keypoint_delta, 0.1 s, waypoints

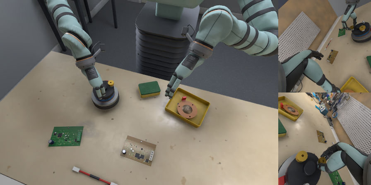R -143 491 341, 0 100 1, 44 1 -90, 17, tips 12 25 104, 18 54 105, 3 55 105. L 134 400 310, -1 100 -1, 63 1 77, 81, tips 13 16 100, 18 -95 101, 3 -95 102. Base. Camera 1353, 1 82 57, 100 -2 0

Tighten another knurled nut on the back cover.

R499500499516500490484499512t502519493i499487496m501493497 L499500500498500496503501504t500500500i500499499m500501501 B501500500
